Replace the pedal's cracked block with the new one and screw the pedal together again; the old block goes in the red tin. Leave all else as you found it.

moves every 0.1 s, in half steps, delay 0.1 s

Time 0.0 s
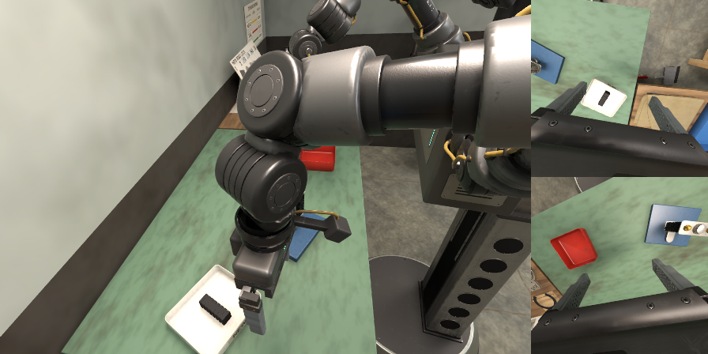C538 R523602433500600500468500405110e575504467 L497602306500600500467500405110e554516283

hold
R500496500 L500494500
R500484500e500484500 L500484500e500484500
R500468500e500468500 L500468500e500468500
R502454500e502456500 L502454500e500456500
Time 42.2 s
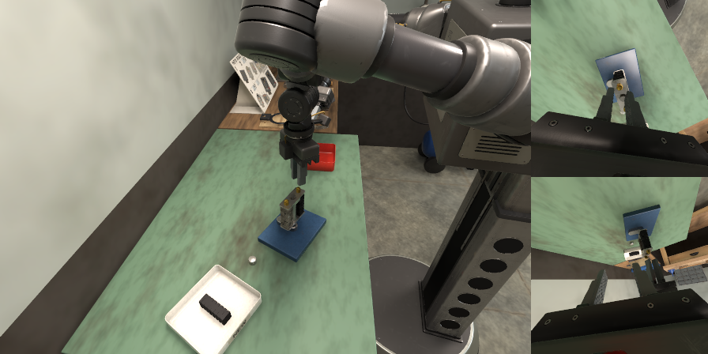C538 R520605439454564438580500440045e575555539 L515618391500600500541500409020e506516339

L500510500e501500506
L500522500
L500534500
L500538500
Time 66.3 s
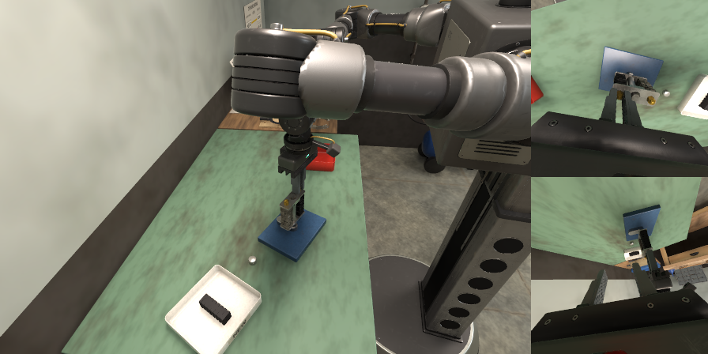C538 R520605439454564439580500440045e575555540 L515626391500600500440500420011e501531337

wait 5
L500496500500500500510
L500496500500500500506
hold
hold
L502500498
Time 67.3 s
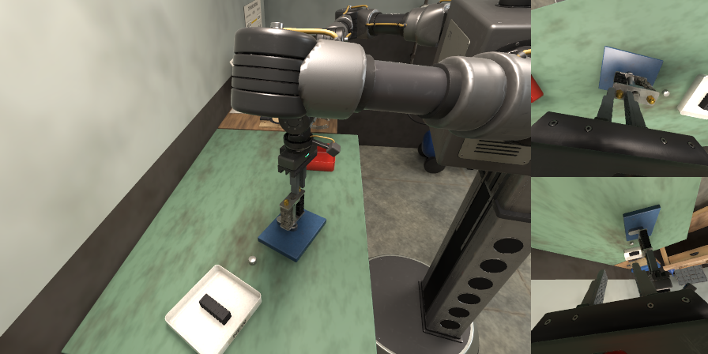C538 R520605439454564439580500440045e575555540 L515625391500600500440500420017e502531337

hold
L500500500500526500500
L500498500500572500500e502488502
L502496500500608500500
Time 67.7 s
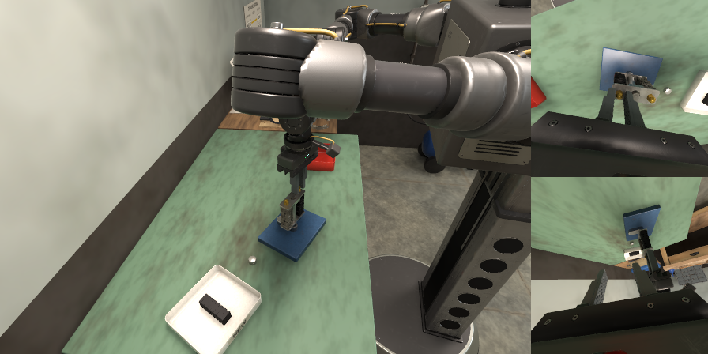C538 R520605439454564439580500440045e575555540 L515625391500600500431500428017e502531337

L502496500500622500500
L502498500500624500500e502492502
L500498500500626500500
L500500500500624500500
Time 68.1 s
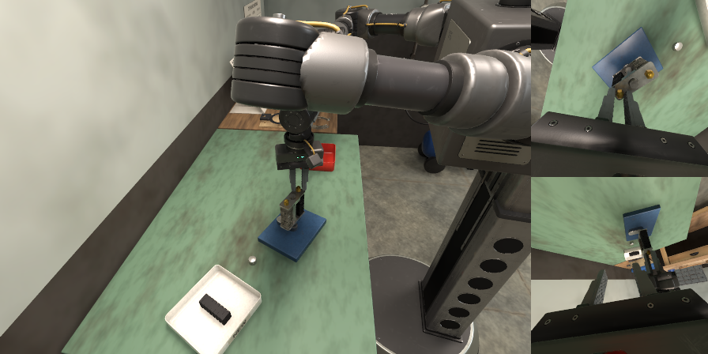C538 R520605439454564439580500440045e575555540 L515625391500600500400500504017e502529338

L500500500500624500500e502492502
L500500498500626500500
L500500498500624502500
L500500500500626500500e501494504
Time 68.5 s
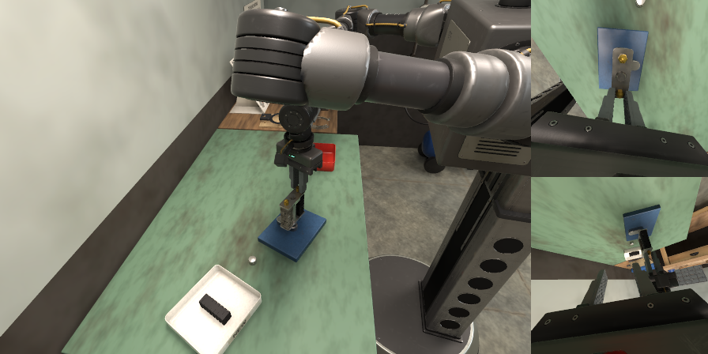C538 R520605439454564439580500440045e575555540 L515625391500600500439500579017e502527338

L500500500500624500500
L500498500500624500500e502490502
L500500500500624500500
L500500500500626500500e502490502
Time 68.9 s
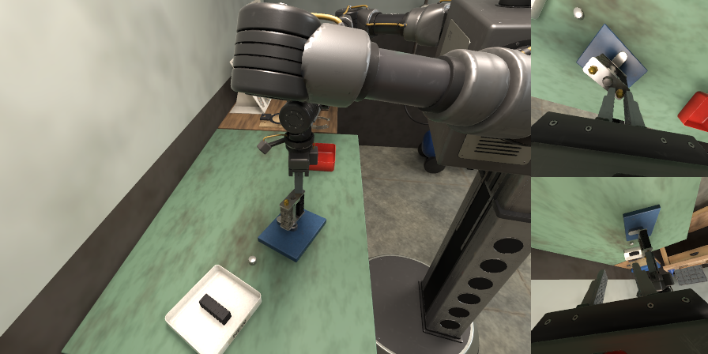C538 R520605439454564439580500440045e575555539 L515625391500600500522500598017e502526339

L500500500500624500500
L500498500500624500500
L500500500500622500500e502492500
L500500500500622500500
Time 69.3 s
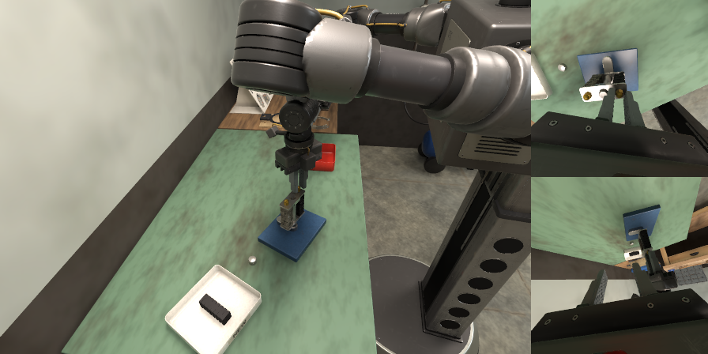C538 R520605439454564439580500440045e575555540 L515625391500600500589500546017e503525339

L500500500500624500500
L500500500500624500500e502492502
L500500500500626500500
L500502500500626500500
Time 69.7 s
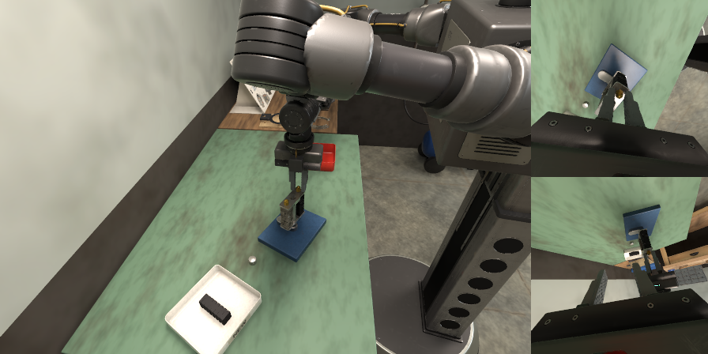C538 R520605439454564439580500440045e575555540 L515625391500600500592500462017e503524340

L502504500500624500500e501496504
L500504500500598500500
L500500500500552500500
hold
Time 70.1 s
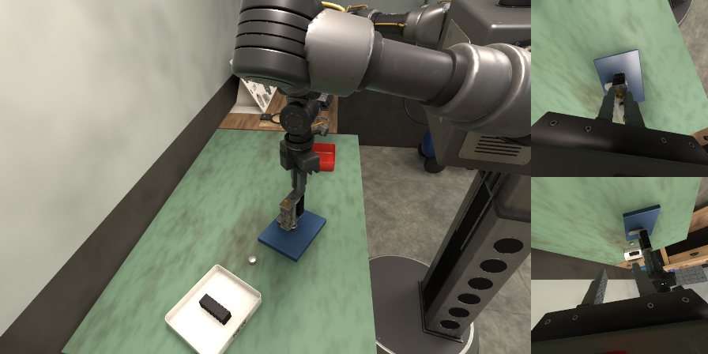C538 R520605439454564439580500440045e575555540 L515626391500600500541501409017e503522341

hold
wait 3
L500502500
hold
hold
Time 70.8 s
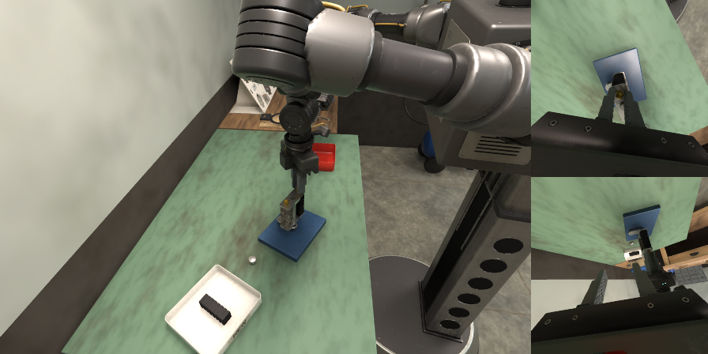C538 R520605439454564439580500440045e575555540 L515626391500600500539500408017e503523341

hold
L500500500500500500483
hold
hold
hold
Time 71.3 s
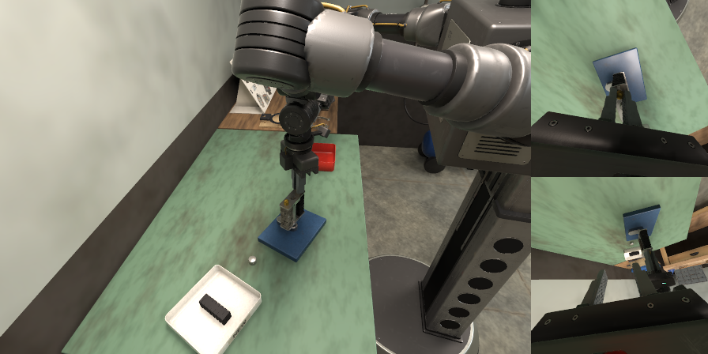C538 R520605439454564439580500440045e575555540 L515626391500600500539500408011e503523341

L500500500500476500500
L500500500500432500500
L500500500500396500500e498504498
L500500500500384500500
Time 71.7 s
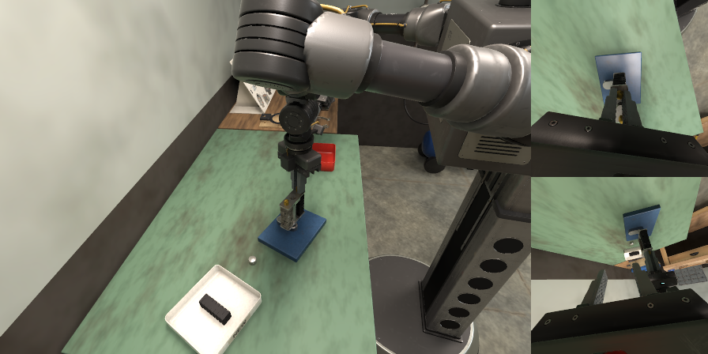C538 R520605439454564439580500440045e575555540 L515626391500600500565500424011e503523340

L500500500500382500500
L500500500500380500500e499504496
L500500500500380500500
L500500500500380500500
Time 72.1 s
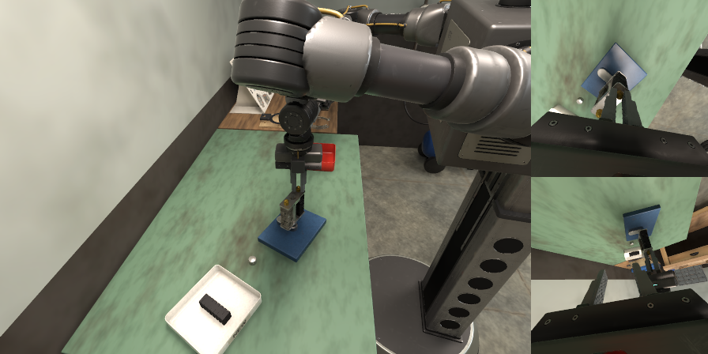C538 R520605439454564439580500440045e575555540 L515626391500600500600500497011e503524340

L500500500500382500500e498506498
L500500500500380500500
L500500500500380500500
L500500500500380500500e499502496
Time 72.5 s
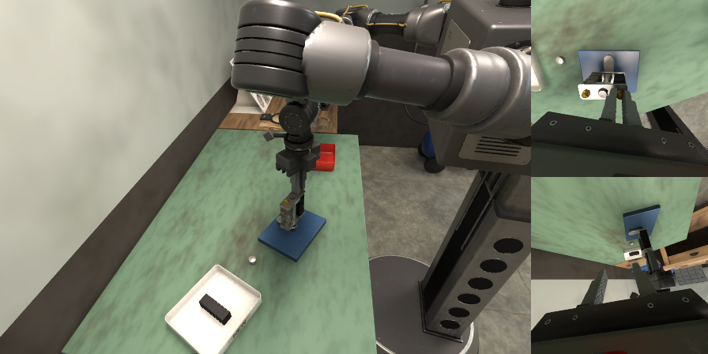C538 R520605439454564439580500440045e575555540 L515626391500600500569500572011e503526339

L500500500500382500500
L500500500500382502500
L500498500500380500500
L500498500500380500500e499502496
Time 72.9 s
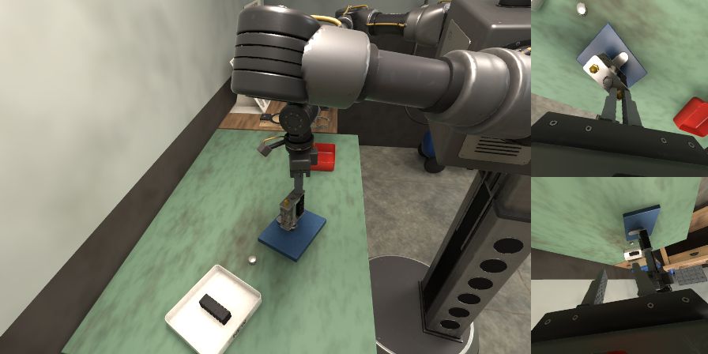C538 R520605439454564439580500440045e575555540 L515626391500600500493500600011e502527339

L500498500500380500500
L500498500500382500500
L500498500500380500500
L500498500500380500500e500500500
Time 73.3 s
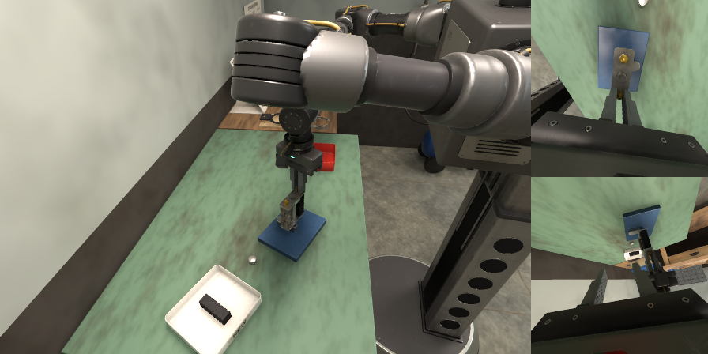C538 R520605439454564439580500440045e575555540 L515626391500600500421500562011e502528338

L500498500500380500500
L500498500500380500500
L500498498500380500500
L502500498500382500500e500502500
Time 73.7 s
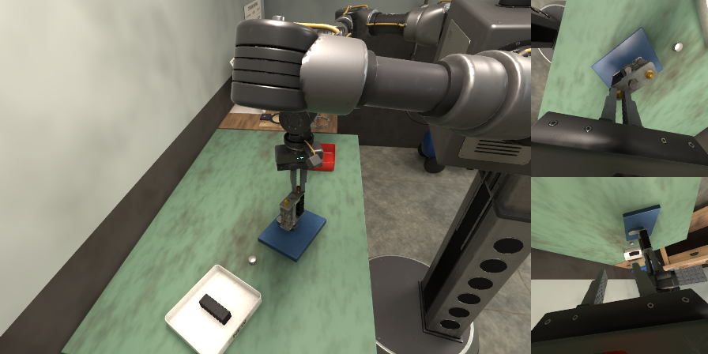C538 R520605439454564439580500440045e575555540 L515625391500600500402500482011e502529338

L502500500500406500500
L500496500500450500500
L500494500500484500500
hold
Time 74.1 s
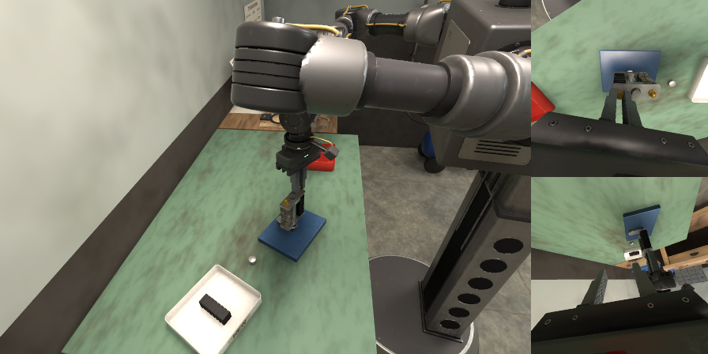C538 R520605439454564439580500440045e575555540 L515625391500600500424500434011e502530338

hold
hold
L500490500500512500500
L499480496500528500500
L486474477500550500500
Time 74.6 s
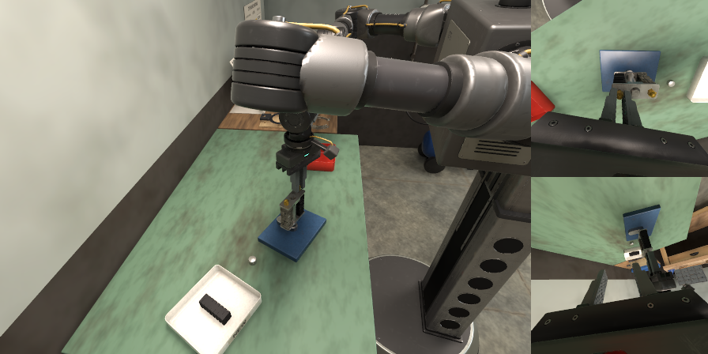C538 R520605439454564439580500440045e575555540 L515624391500600500423500436011e502529337

L472476454500566500500
L454484429500576500500
L442496413500578500500e520496408
L441510410500578500500e522504412
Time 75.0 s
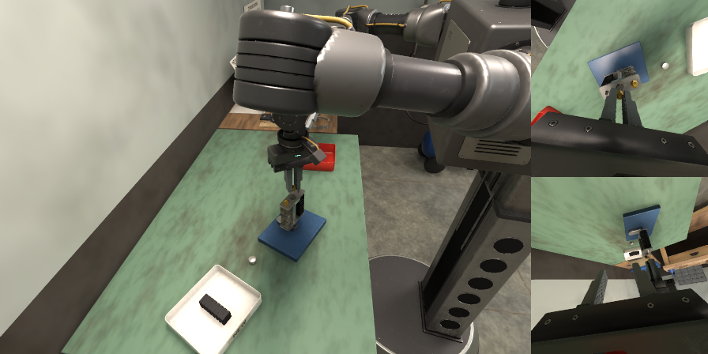C538 R520605439454564438580500440045e575555540 L510620383500600500404500474011e504526327

L444524415500580500500e520516424
L451546424498582502500e512530441
L457568433498582502500e508538457
L461584444500582502500e503548470
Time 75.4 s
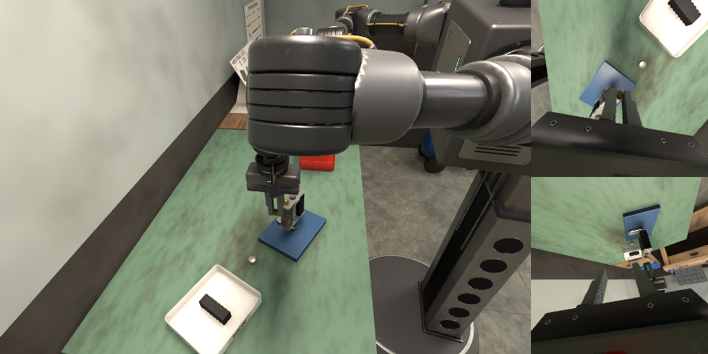C538 R520605439454564439580500440045e575555540 L499624365501600500404500528011e508529311

L468592454500580502500e501568472
L477600468500580502500e497578483
L487604479500580502500e494574501
L494600491500574502500e492570509
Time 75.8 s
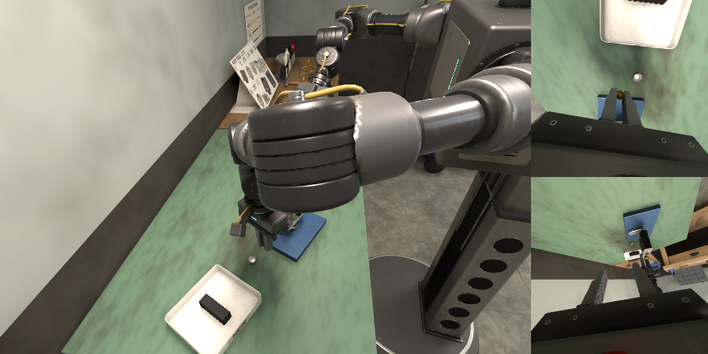C538 R520605439454564439580500440045e575555540 L492643356500600500434500575011e508542306

L498586500500562500500e496564511
L502558502500536500500e496544509
L502532502502516500500e499520504
L502514500
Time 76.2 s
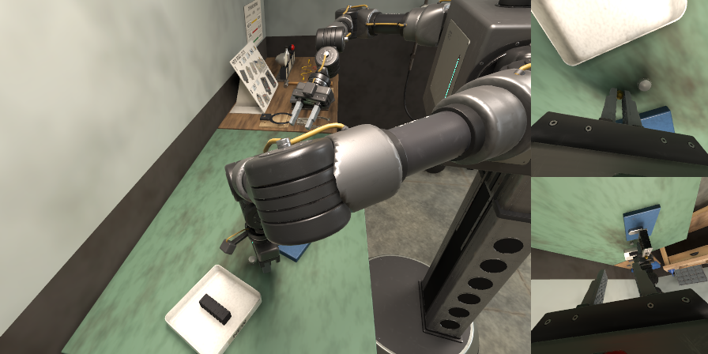C538 R520605439454564439580500440045e575555540 L491660355500600500471501596011e507554308

hold
hold
hold
L502502502500500500510
L502502502500500500509
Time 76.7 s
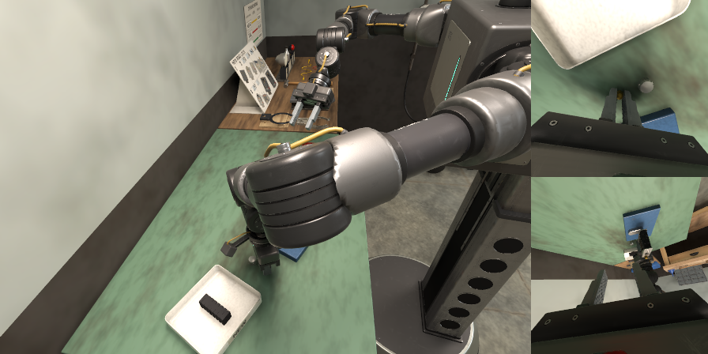C538 R520605439454564439580500440045e575555539 L491661354500600500472500596011e507555308

hold
hold
L500496500500502500500
L500488500500520500500
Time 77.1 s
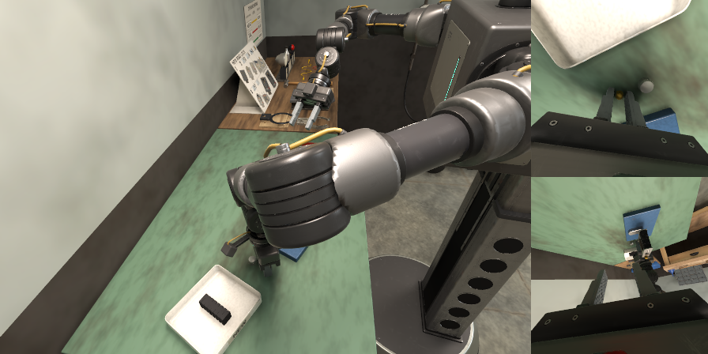C538 R520605439454564439580500440045e575555539 L491662355500600500472500596020e507555308

L500476500500542500500
L500458500500568500500
L500442500500588500500e505468485
L502430502500598500500
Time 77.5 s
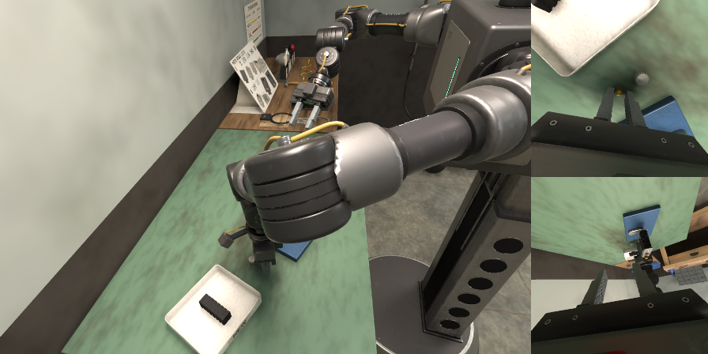C538 R520605439454564439580500440045e575555540 L491657355500600500499500600020e507551308

L504426503500598500500
L506424509500598500500
L509424516500600500500
L514428523498598500500e502442511
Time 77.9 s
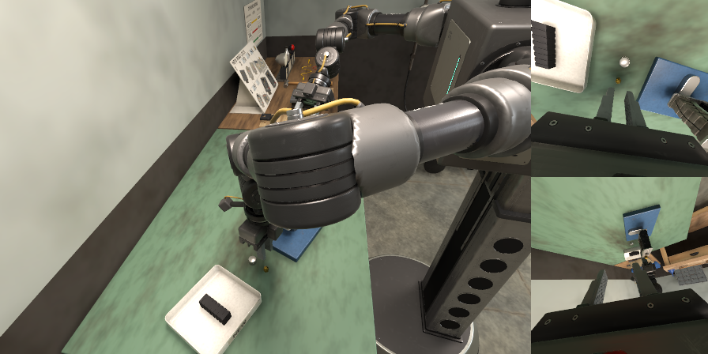C538 R520605439454564439580500440045e575555540 L492642355500600500563500578020e508542305

L517430527498598500500e501442518
L521430532498598500500e500446520
L522430534500600498500e502448521
L524438537500598498500e502452525
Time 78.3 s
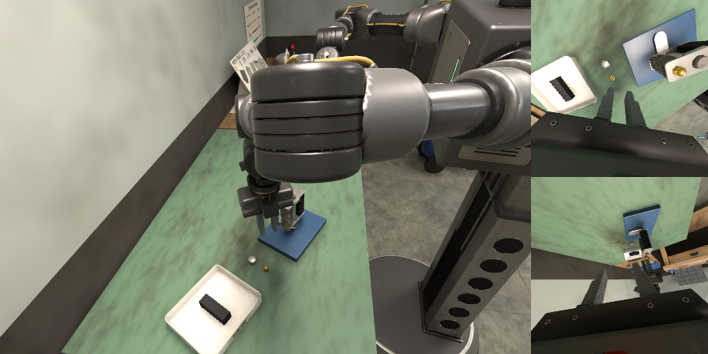C538 R520605439454564438580500440045e575555540 L495628361499600500598501520020e509531308

L525446541500598500500e501456531
L530460550500598500500e497462542
L535474555500598500500
L535490557498590500500
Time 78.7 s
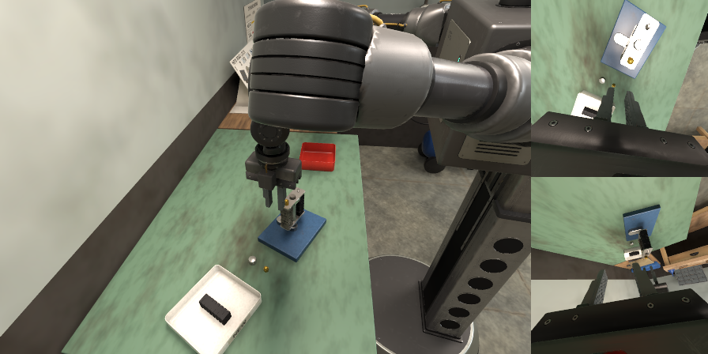C538 R520605439454564439580500440045e575555539 L500617369499600500588501452020e509522314

L531502552500578500500
L521514532500548498500
L510518514500522498500
L502514502
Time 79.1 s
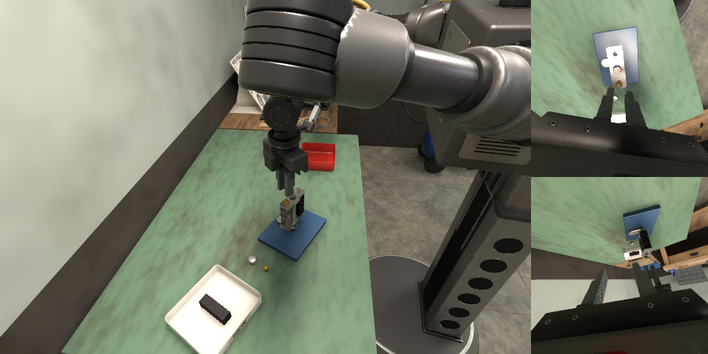C538 R520605439454564438580500440045e575555539 L506616379500600500551500414020e507520323

hold
hold
hold
hold
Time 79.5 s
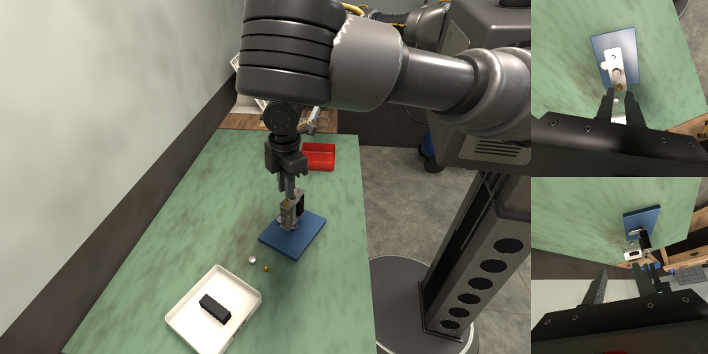C538 R520605439454564439580500440045e575555539 L507618379500600500549500413020e506522324

hold
L500510500500508500500
L500522500500516500500
L500534500500518500500
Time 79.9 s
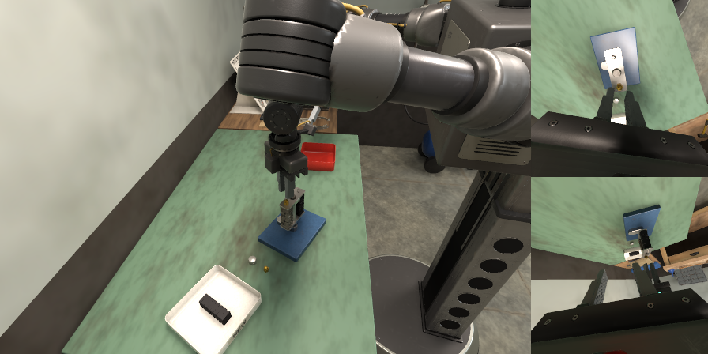C538 R520605439454564439580500440045e575555540 L507619379500600500548500412020e506522324

L500540500500514500500
L500532498
L500520498500502502480
hold
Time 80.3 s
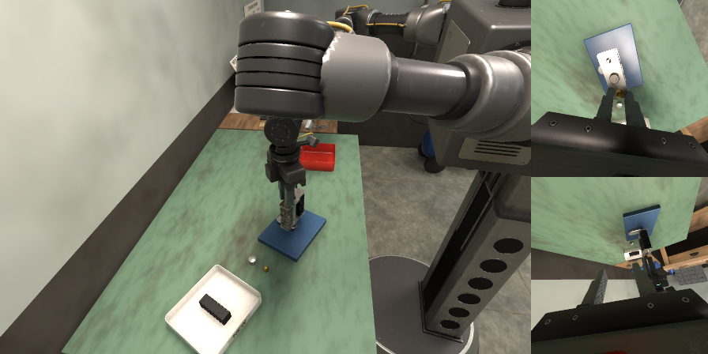C538 R520605439454564439580500440045e575555540 L507626379500600500539500408020e504527326

hold
hold
L500500500500492498500
L500500500500454498500e500498500
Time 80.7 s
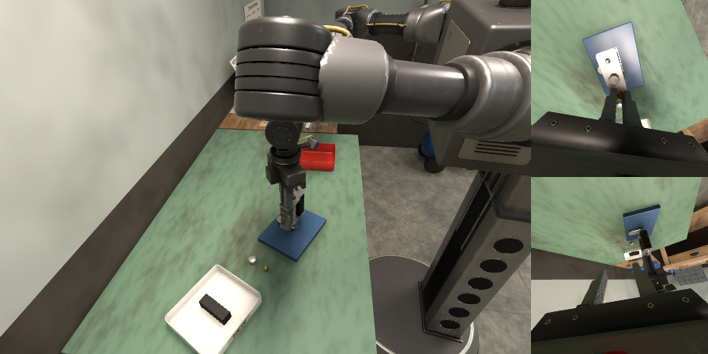C538 R520605439454564439580500440045e575555540 L507627379499600500539500408011e504528326

L500500500500410500500
L500500500500386500500
L500500500500382500500
L500500500500382500500e500502500
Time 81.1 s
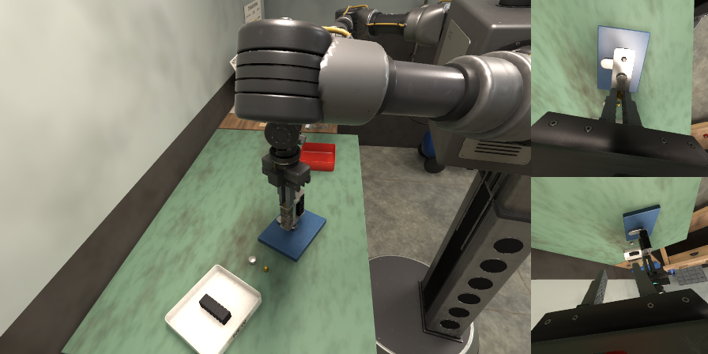C538 R520605439454564439580500440045e575555540 L507627379500600500579500439011e504528326

L500500500500380500500
L500500500500380502500
L500500500500380500500
L500500500500380500500
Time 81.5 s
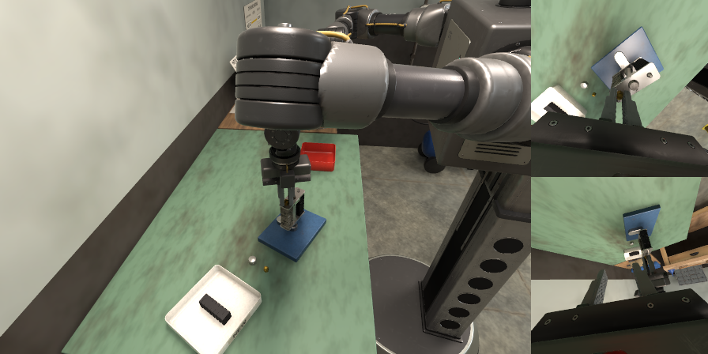C538 R520605439454564439580500440045e575555540 L506627379500600500599500517011e504530325

L502500500500380500500e499504496
L502500500500380500500
L502500500500382500500
L502500500500380500500e500502500
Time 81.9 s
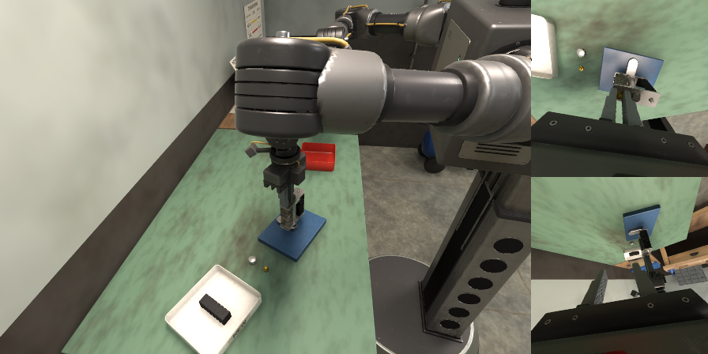C538 R520605439454564439580500440045e575555540 L506627379500600500553500585011e503531324

L502500500500382500500
L502498500500380500500
L502498500500382500500
L502498500500382500500
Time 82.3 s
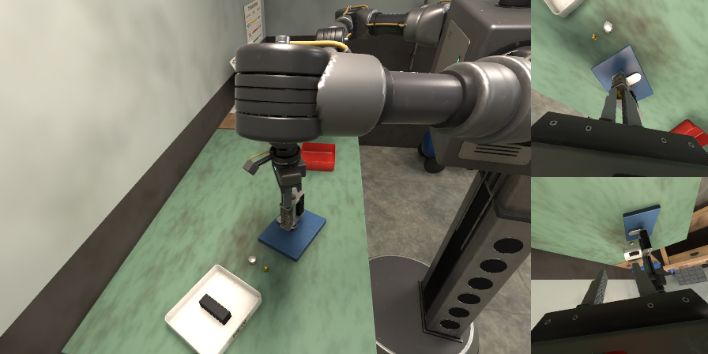C538 R520605439454564439580500440045e575555540 L506627379500600500473500596011e503532324

L502498500500382500500e499504496
L502498500500380500500
L502498500500382500500e502484502
L502498500502382500500e503482505
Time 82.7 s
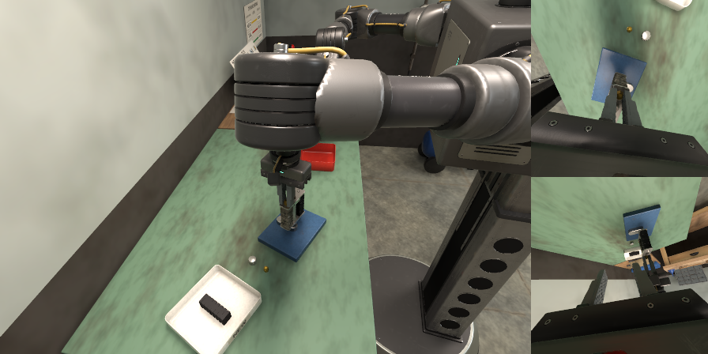C538 R520605439454564439580500440045e575555540 L506627379500600500410500544011e503534324

L502498500502382500500
L500498500500380500500
L500498500500380500500e499504496
L500498500502380500500
